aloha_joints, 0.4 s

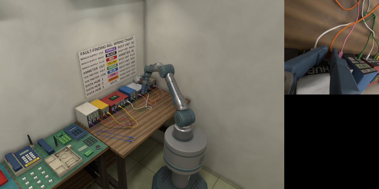R joints 27 44 71 21 76 -33, 626 -212 58, 0 38 -92, 2 92 38, 13. Torso joints 23. Base. Camera -512 1146 1087, 55 -66 -51, -77 -64 -1
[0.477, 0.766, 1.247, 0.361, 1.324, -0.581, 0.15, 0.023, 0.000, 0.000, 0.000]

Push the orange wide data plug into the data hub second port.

[0.476, 0.766, 1.244, 0.362, 1.328, -0.579, 0.32, 0.023, 0.000, 0.000, 0.000]
